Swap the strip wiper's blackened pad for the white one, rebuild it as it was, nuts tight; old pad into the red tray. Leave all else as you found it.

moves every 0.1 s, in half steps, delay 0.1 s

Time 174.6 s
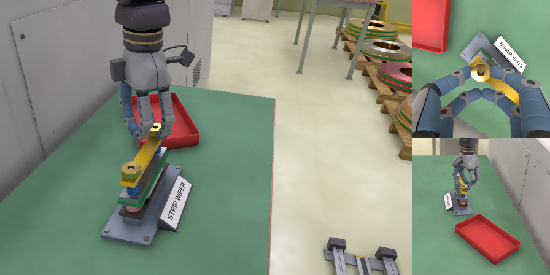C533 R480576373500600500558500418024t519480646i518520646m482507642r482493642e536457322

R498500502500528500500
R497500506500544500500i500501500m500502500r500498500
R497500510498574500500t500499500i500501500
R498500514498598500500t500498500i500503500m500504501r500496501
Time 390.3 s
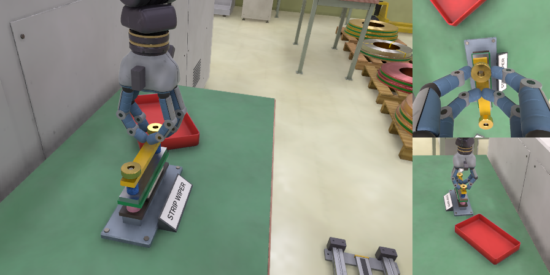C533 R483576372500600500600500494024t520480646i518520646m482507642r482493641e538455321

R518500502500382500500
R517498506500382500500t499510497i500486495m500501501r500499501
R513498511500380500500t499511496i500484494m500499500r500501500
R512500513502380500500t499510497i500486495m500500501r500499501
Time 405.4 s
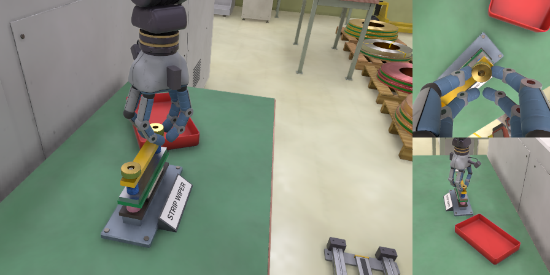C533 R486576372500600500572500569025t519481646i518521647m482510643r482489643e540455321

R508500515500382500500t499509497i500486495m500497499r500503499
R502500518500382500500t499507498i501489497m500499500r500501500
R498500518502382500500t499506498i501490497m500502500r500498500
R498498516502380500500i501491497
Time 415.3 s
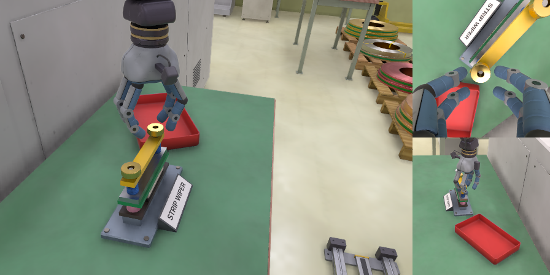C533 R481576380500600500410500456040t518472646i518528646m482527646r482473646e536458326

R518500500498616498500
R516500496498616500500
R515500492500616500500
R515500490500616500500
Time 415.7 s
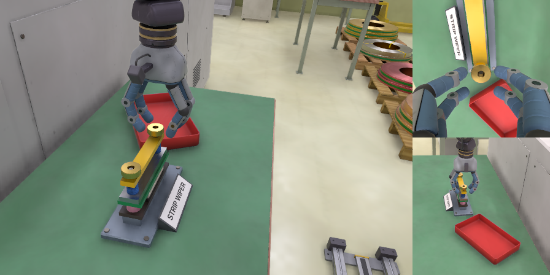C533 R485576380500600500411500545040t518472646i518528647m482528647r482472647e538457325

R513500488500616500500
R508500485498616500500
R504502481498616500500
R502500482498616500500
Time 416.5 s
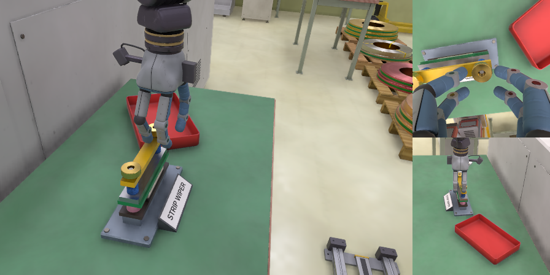C533 R487576374500600500550500587040t518472646i518528647m482528647r482472647e540455321

R487500489498616500500
R483500492500616498500
R483500496500616500500
R482500498500616500500
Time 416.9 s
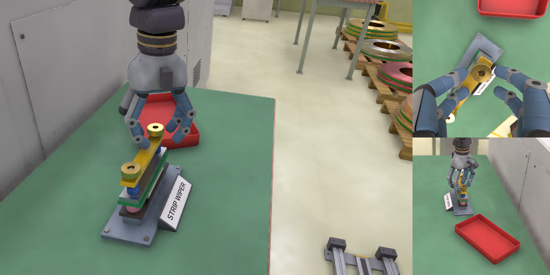C533 R485576372500600500594500533040t518472646i518528647m482528647r482472647e539455321

R482500502498616500500
R484500504498608500500
R490500503500572500500
R496500500500530500500
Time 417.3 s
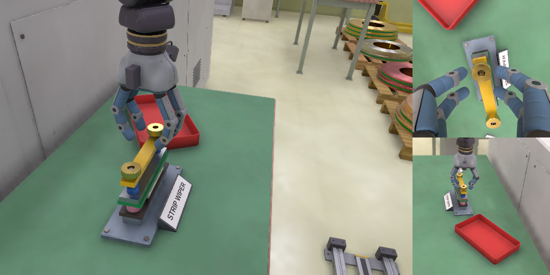C533 R481576372500600500586500449040t518472646i518528647m482528647r482472647e537456321

hold
hold
Rt500501500i500498500m500498500r500502500
Rt500505500i500495500m500495500r500505500
Rt500508500m500495500r500505500
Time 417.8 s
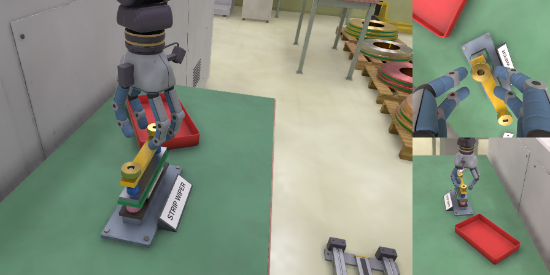C533 R481576372500600500583500445039t518472646i518527647m482527647r482473647e537456321

Rt500504500i500495500m500495500r500505500
Rt500504500i500495500m500495500r500505500
Rt500499500i500495500m500495500r500505500
Rt500503499i500496499m500496499r500504499
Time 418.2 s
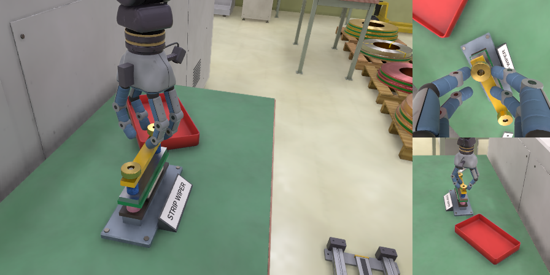C533 R481576372500600500583500445028t518478646i518522647m482521647r482479647e537456321

Rt500507498i500491497m500492497r500508497
Rt500512496i500485494m500487494r500513494
Ri500484494m500487495r500513495
R500500500500498500500t500512496i500483494m500490497r500510497
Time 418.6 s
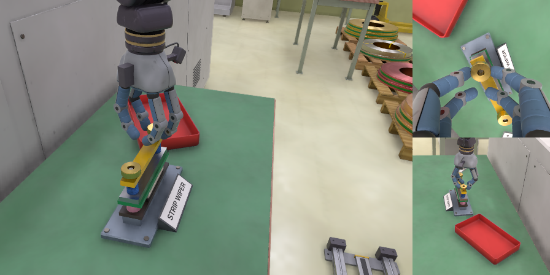C533 R481576372500600500583500445024t518480646i518520646m482509642r482491642e537456321

R502500500500490500500m500495499r500505499
R504500500500478500500
R506500497500460500500
R510500497500440500500
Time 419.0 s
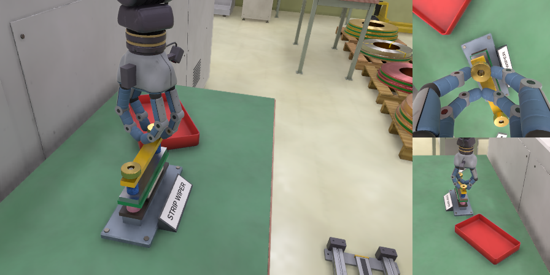C533 R481576372500600500589500454024t518480646i518520646m482507642r482493642e537456321

R514500496502414500500
R516500498502394500500
R516500502500382500500
R517500506500380500500
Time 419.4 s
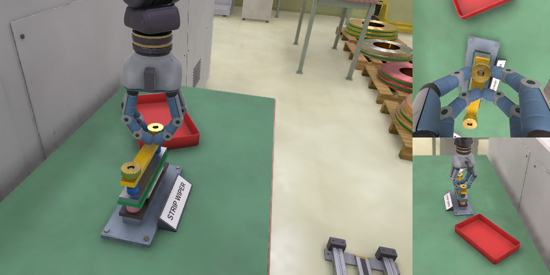C533 R484576371500600500597500524024t519480646i518520646m482507642r482493642e539455321

R515500508500382500500
R515500508502382500500
R510498515502380502500
R506498517500380500500t499510497i500484495m500499500r500501500
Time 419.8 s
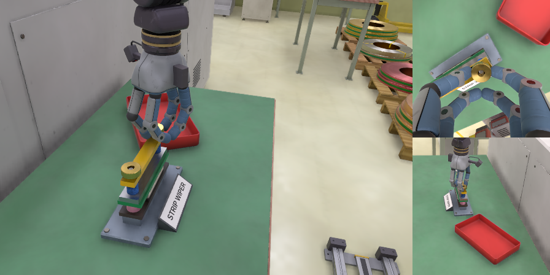C533 R487576373500600500557500582024t519480646i518521646m482507642r482493642e540455321

R502500518500380500500
R500500518502380500500t500509497i501485495
R502500516502380500500i501487496m500500499r500500499
R496500517500382500500t499508497i501488496m500502500r500498500
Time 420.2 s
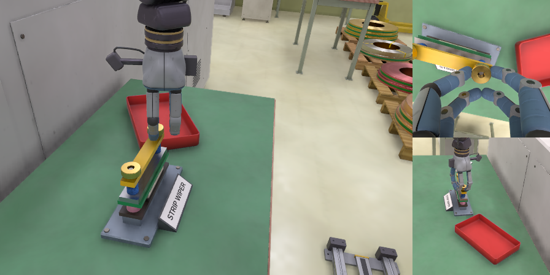C533 R487576377500600501468499595024t519480646i518520647m482507642r482493642e540456323

R489500513500382500500t499507498i501489497m500503501r500497501
R489500513500380500500i501489496
R485500510502380500500t499509497i501486495m500499500r500501500
R485500508502380500500i501485495
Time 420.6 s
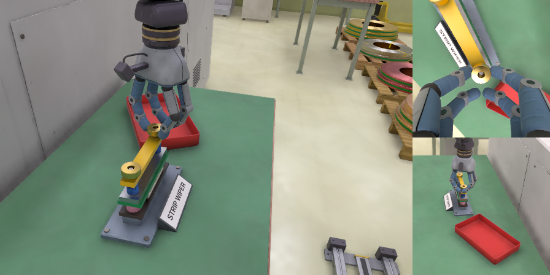C533 R485576380500600500408500540024t519480647i518520646m482509643r482491643e538457325

R482500502500382500500t499508497i501488496m500499500r500501500
R482500498500382500500i501488496
R482500498502380502500i501489496
R483500492502380502500i502489496
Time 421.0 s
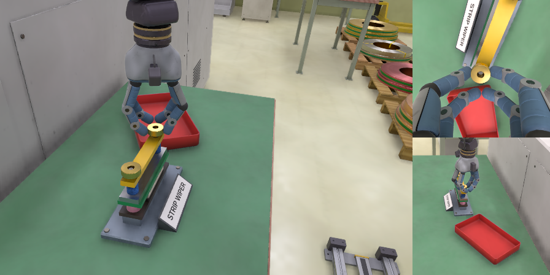C533 R482576380500600500408500460024t519480646i518520646m482508643r482492643e536458326

R485498490500382502500t500509497i502489496
R486500487500382500500t500510496i502488496m500499499r500501499
R490500485502380500500t500511496i502487496m500498499r500502499
R492500483502380502500i502487496
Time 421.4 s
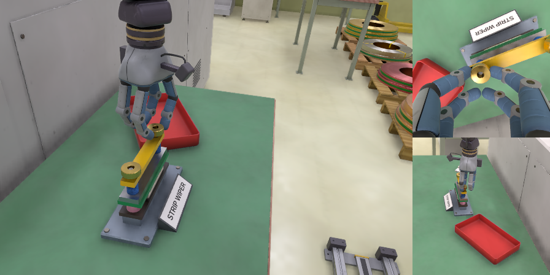C533 R479576377500600500468500405024t519480646i518520646m482508642r482492642e535458325

R500498480500382500500t499512496i502485495m500497499r500503499
R500500482500386500500i502485495
R500500486502404500500i502485495
R505500489500428500500i502485495
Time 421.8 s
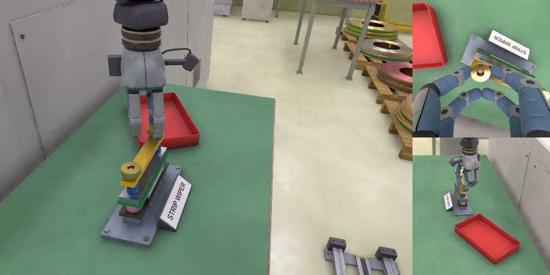C533 R479576374500600500536500407024t519479646i518520646m482507642r482493642e535457323

R505500493500460500500i502485495m500499499r500501499
R504500498500484500500t499511497i502486496m500499500
Rt499510497i503487496m500501500r500499500
Ri503488496
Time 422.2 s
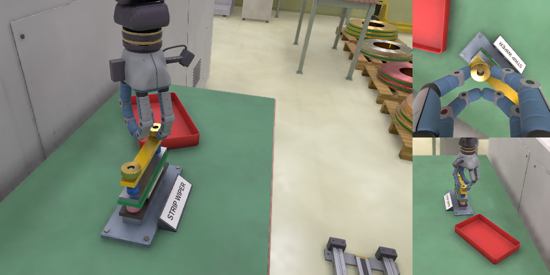C533 R480576373500600500558500419024t518479647i518519646m482507642r482492642e536457322

R500500500t500508497i502491497
R500500500500506500500t500503499i501497499
R498500502500514500500t500499500i500501500
R498500504500528500500
R497500506500544500500t500499500i500501500m500501500r500499500
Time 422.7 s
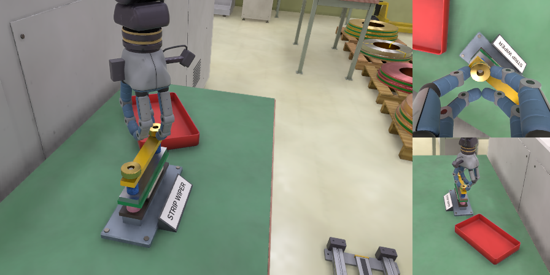C533 R479576373500600500553500415027t519478647i518521647m482508642r482492642e536457322

R497500510498572500500i500501500m500502500r500498500
R498500514498596500500t500497500i500503500m500504501r500496501
R500500516500608500500t500494500i500506500m500511502r500489502
R502500516500610500500t500493500i500506500m500515503r500485503
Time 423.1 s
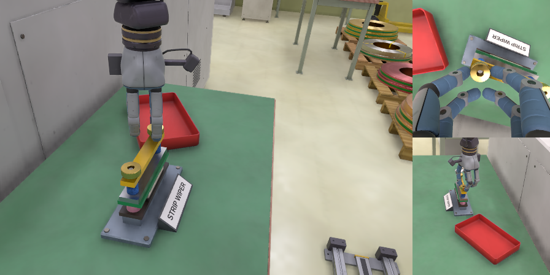C533 R479576376500600500501500400031t519476647i518523647m482510643r482490642e535458324

R504502516500610500500t500497500m500514503r500486503
R508502515498610500500m500510503r500490503
R512500513498612500500m500506502r500494502
R515498510498612500500
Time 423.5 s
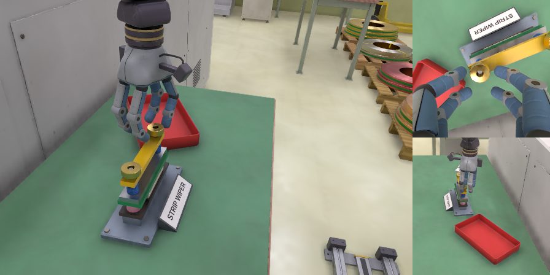C533 R480576379500600500431500428041t519471647i518528647m482525646r482475646e536458326

R515500506500610500500m500502500r500498500
R515500504500610498500
R516500502498610498500
R518500500498612500500
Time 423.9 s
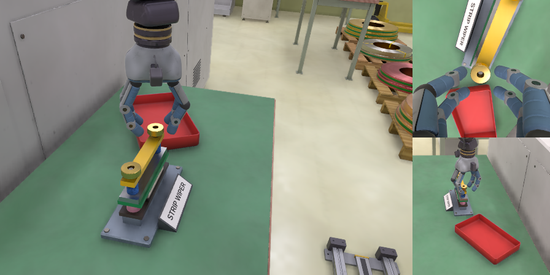C533 R483576380500600500400500497041t519471647i518528647m482528647r482472647e537458326

R518500496500612500500
R515500492500610500500
R511500489500610500500
R509500487500612500500
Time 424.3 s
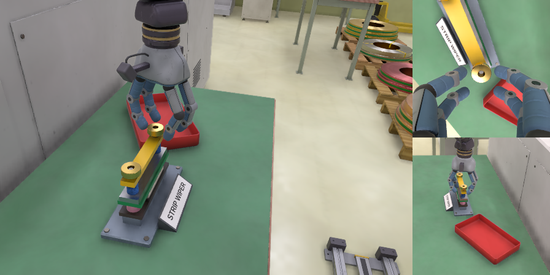C533 R486576379500600500427500568041t519471647i518528647m482528647r482472647e539456324

R506502483498612500500
R506502485498604500500
R503500490498568500500
hold
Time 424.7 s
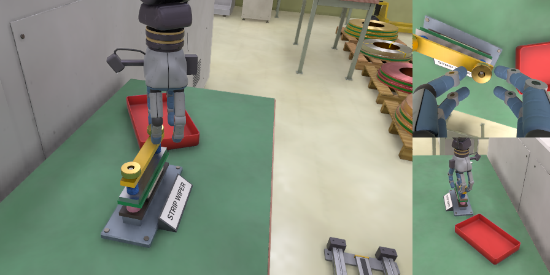C533 R488576376500600500492500600041t519471647i518528647m482528647r482472647e540455323

R500500500500504500500
hold
Rt500503500i500498500m500498500r500502500
Rt500506500i500495500m500495500r500505500
hold
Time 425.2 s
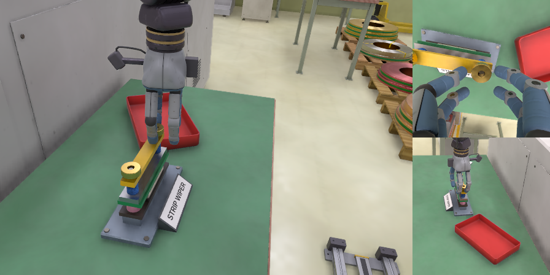C533 R488576376500600500497500600038t519473647i518527647m482527647r482473647e540455323

Rt500506500i500495500m500495500r500505500
Rt500506500i500495500m500495500r500505500
Ri500495500m500495500r500505500
Rt500503499i500496499m500496499r500503499
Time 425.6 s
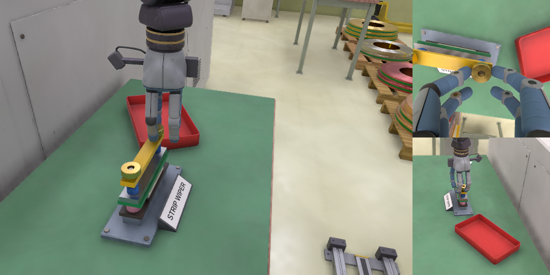C533 R488576376500600500497500600027t519479647i518522647m482521647r482479647e540455323

Rt500507497i500490496m500492497r500508497
R500500500500498500500t500511495i500484494m500487495r500513495
R500500502500490500500
R500498502500480500500t500511496i500484494m500492497
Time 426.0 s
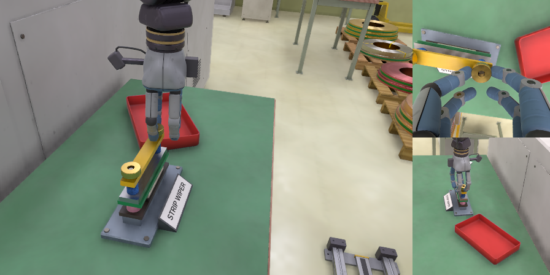C533 R488576376500600500496500600024t519480647i518521646m482514644r482486644e540455323

R499498506500460500500t500513496i500482494m500495498r500505498
R497498508502438500500t500512496i500483494m500497499r500503499
R495498513502414500500t499511496i500484495m500499500r500501500
R491498513500398500500t499510497i500486496m500501501r500499501
